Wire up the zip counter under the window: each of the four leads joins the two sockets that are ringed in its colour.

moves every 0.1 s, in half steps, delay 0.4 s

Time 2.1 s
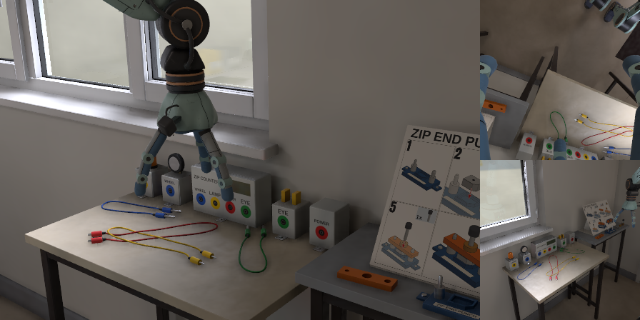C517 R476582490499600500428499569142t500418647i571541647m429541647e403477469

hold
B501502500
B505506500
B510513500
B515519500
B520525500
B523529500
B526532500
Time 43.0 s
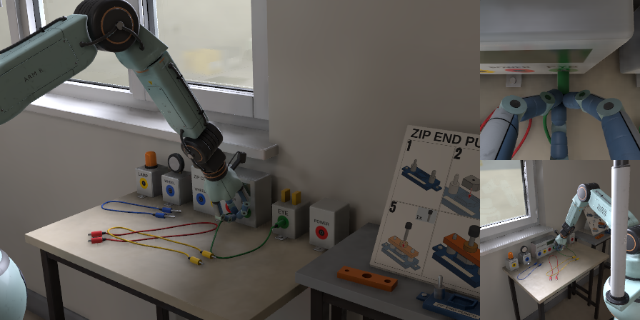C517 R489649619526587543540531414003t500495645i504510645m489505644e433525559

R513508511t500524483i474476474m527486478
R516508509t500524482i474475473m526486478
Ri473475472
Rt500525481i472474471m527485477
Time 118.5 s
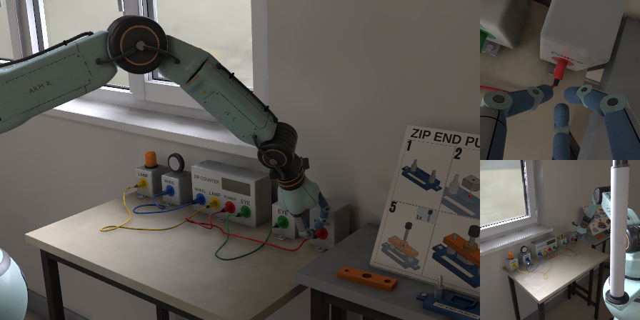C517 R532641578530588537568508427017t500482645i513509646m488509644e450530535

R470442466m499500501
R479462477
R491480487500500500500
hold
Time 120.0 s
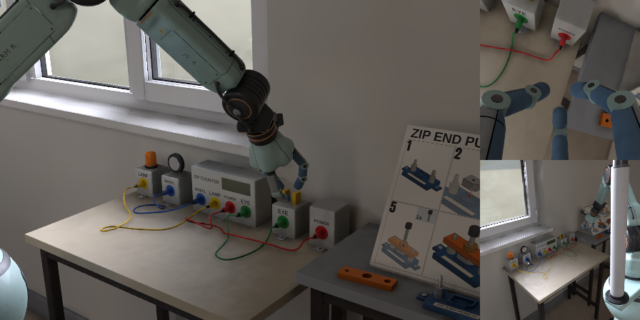C517 R519612562531587538569507428028t500478647i519511647m481511647e434502525

done
